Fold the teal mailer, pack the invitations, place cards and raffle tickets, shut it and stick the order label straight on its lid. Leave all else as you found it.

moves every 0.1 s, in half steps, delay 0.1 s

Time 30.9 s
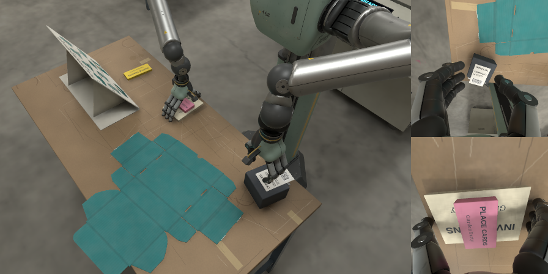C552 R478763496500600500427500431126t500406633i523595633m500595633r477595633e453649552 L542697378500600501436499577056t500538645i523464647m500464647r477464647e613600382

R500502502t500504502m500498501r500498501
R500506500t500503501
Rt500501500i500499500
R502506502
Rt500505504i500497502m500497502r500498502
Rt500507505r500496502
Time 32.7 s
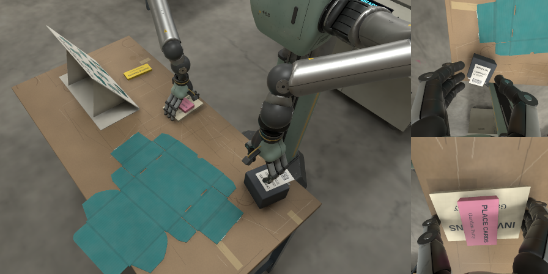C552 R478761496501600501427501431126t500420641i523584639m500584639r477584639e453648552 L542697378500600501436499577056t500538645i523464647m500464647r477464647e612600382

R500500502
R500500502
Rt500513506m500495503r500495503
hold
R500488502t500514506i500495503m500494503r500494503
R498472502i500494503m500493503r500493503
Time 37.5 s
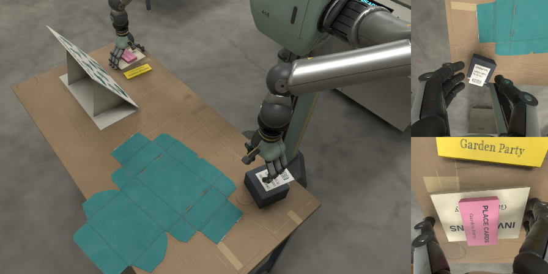C552 R406760578500600500427500431126t500409635i523590636m500590636r477590636e464643596 L542697378500600501436500577056t500538645i523464647m500464647r477464647e613601382

hold
R502480500
R502460500
R502444500
R502432502
R502424500
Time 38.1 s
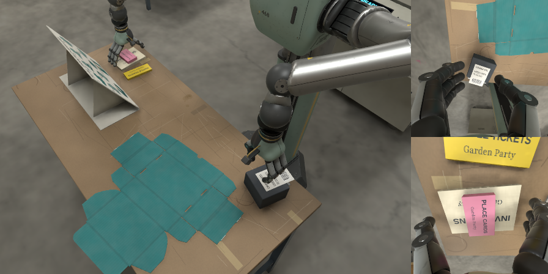C552 R406753578499600500427500431126t500409635i523590636m500590636r477590636e466641599 L542697378500600501436500577056t500538645i523464647m500464647r477464647e613601382

R502426500
R502454500
R504484500
hold
hold
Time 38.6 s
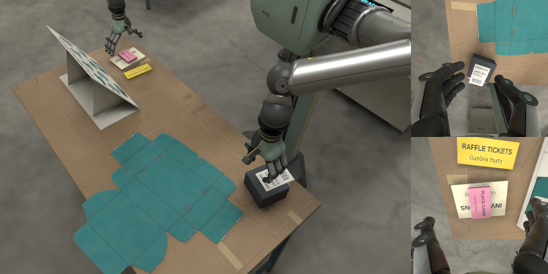C552 R406740579500600500427500431126t500409634i523590636m500590636r477590636e469637604 L542697378500600501436499577056t500538645i523464647m500464647r477464647e613601382

hold
Rt500502502i500498502m500498502r500498502
Rt500507505i500493505m500493505r500493505
Rt500512508i500487508m500487508r500487508
Rt500514509i500486509m500486509r500486509
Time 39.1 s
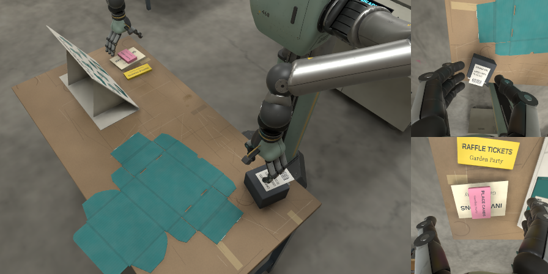C552 R406740579500600500427500431126t500410636i523588638m500588638r477588638e469637604 L542697378500600501436500577056t500538645i523464647m500464647r477464647e613601382

Ri500490506r500490506
hold
hold
hold
R526496462498486504500t500503500i500497500m500498500r500498500 L492510495504478500500
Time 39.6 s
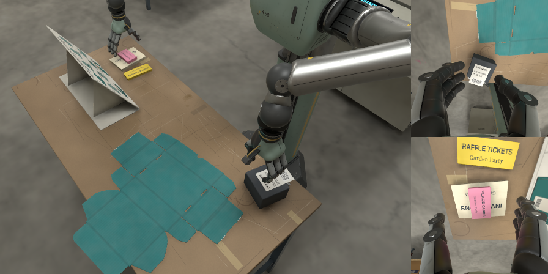C552 R406740579500600500427500431126t500424645i523575646m500575646r477575646e469637604 L542697378500600501436500577056t500538645i523464647m500464647r477464647e613601382

R552494427494474506500t500506500i500494500m500494500r500494500 L477522489508456500500
R563494412495470508500t500508500i500492500m500491500r500491500 L473528486510450499500
R563494414495468508500t500510500i500491500m500490500r500490500 L473526486508450502500
R561494416495468508500t500510500i500490500m500490500r500490500 L475526486508448502500
R561496418493470508500t500508500i500489500m500490500r500490500 L475526487508448500500
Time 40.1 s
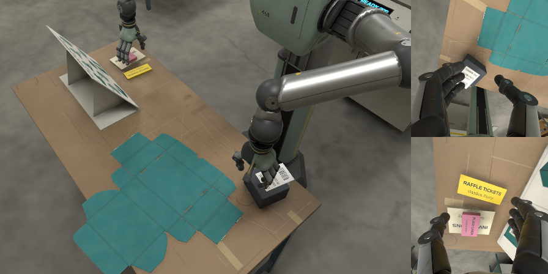C552 R419739559494600495447493416111t500434645i523564647m500563647r477563647e472638609 L535703375499600508411495546056t500538645i523464647m500464647r477464647e607605380

R561496416493470508500t500507500i500489500m500490500r500490500 L473526488508450500500
R559496416493468508500t500506499i500489500m500489500r500489500 L473526488510450501500e478524495
R559496416495468508500t500507499i500489500m500489500r500489500e481494479 L473526488510450501500
R559496416495470508500t500507499i500489500m500489500r500489500e474492474 L475524486508450500500
R557494412493468508500t500508500i500489500m500489500r500489500e472492466 L475526487508448500500
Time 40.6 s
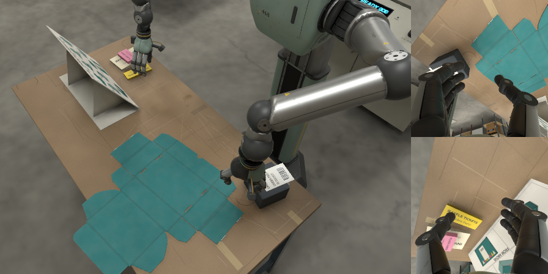C552 R433739538488599488472485405087t500443645i523549647m500549647r477549647e471638607 L528709372494599515400494504056t500538645i523464647m500464647r477464647e601612378

R551496411493468508500t500509500i500495500m500495500r500495500 L473526488508450502500
R545496409495470508500t500510500i500495500m500495500r500495500 L473524488508450502500
R540500407495468508500t500510500i500496500m500496500r500496500 L473526488508450500500
R532500406493468508500t500510500 L475526487508450500500
R526500404493470508500t500503500i500496500m500496500r500496500 L473526490508450502500
